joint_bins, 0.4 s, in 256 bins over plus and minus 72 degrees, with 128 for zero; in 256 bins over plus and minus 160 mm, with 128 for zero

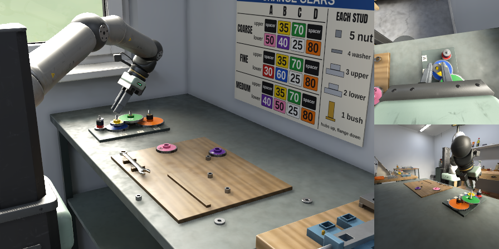R joints 50 65 -1 47 23 97 38, 490 -417 91, 1 59 -81, 100 -3 -1, 21. Torso joints 512. Base. Camera -875 54 506, 84 -45 -32, -48 -88 -1

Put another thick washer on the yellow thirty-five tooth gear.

128 134 129 117 129 133 130 0 128 128 128 128
